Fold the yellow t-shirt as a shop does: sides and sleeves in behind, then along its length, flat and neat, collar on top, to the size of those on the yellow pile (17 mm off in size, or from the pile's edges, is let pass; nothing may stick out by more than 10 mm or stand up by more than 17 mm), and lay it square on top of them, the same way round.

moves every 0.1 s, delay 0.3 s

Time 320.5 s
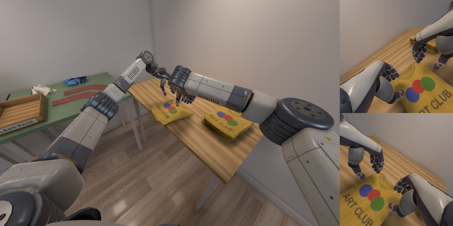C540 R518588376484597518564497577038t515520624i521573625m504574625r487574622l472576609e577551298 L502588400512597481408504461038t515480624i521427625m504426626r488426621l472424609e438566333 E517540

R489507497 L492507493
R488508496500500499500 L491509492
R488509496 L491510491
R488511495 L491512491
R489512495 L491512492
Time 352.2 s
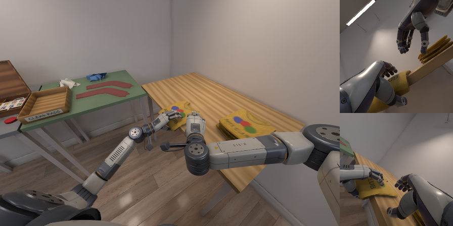C540 R526600342510576564511435576062t515508624i521585625m504585625r487586622l473588609e601564288 L512615362579547540458588479076t515499625i521408626m504408625r488408622l472407608e418631275 E517540

L498499498t500497500i500504500m500505500r500505500l500506500
L498499498501500499500i500504500m500505500r500505500l500505500
L498499499t500497500i500504500m500505500r500505500l500505500
L498499499500500499500t500497500i500504500m500505500r500505500l500505500
L498499499t500496500i500505500m500505500r500505500l500505500
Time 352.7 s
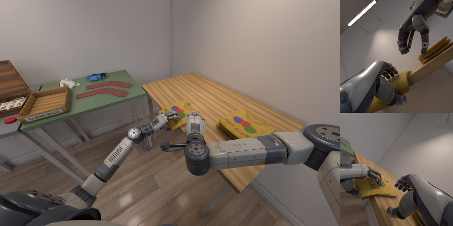C540 R526600342510576564511435576062t515508624i521585625m504585625r487586622l473588609e601564288 L511615362579546540458589479063t515494625i521415626m504417625r488417622l472417609e418631274 E517540

L498499498500500499500i500505500m500505500r500505500l500505500
L498499498t500496500i500505500m500505500r500505500l500505500
L498499498t500495500i500505500m500505500r500505500l500505500e498500499
L497499499501501499500i500506500m500506500r500505500l500505500e497500500
L497499499t500495500i500506500m500506500r500505500l500505500e499500499
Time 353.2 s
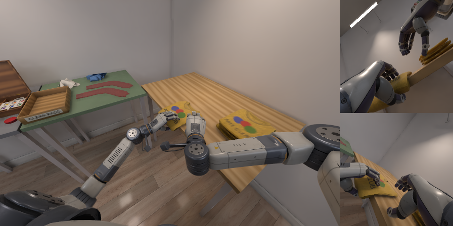C540 R526600342510576564511435576062t515508624i521585625m504585625r487586622l473588609e601564288 L510614361580545540460590480051t515489625i521422626m504424626r488424622l472425609e418632273 E517540

L498499499500500499500t500494500i500506500m500506500r500505500l500505500
L499498498t500494500i500506500m500506500r500505500l500505500
L498499499500500499500t500494500i500506500m500506500r500505500l500505500
L497499499t500494500i500506500m500506500r500505500l500505500
L497499499501500499500t500493500i500506500m500506500r500505500l500505500
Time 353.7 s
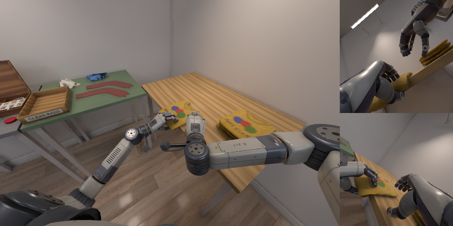C540 R526600342510576564511435576062t515508624i521585625m504585625r487586622l473588609e601564288 L509613360581543540461590481035t515482625i521431626m504433626r488432622l472433609e417632272 E517540

L498499498t500493500i500506500m500506500r500505500l500505500
L498499498t500493499i500506499m500506499r500505500l500505500
L498499499500500499500t500493499i500507499m500507499r500506500l501505500
L498499499t500494500i500506500m500506500r500506500l501505500
L498499499t500495500i500505500m500506500r500506500l500505500
